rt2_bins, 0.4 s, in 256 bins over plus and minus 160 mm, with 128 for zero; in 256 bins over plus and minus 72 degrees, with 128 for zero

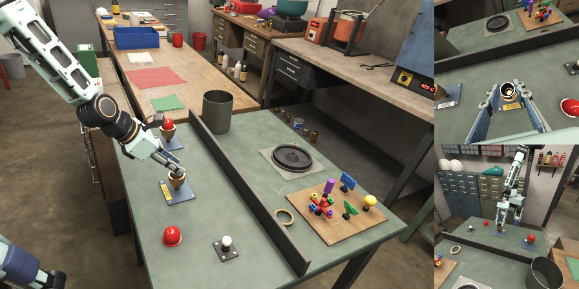R 573 154 109, 62 17 -76, 26 -96 -1, 36. Base. Camera 528 -473 635, 21 79 -58, 98 -20 8

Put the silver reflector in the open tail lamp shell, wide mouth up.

0 128 128 119 128 128 128 195 128 128 128
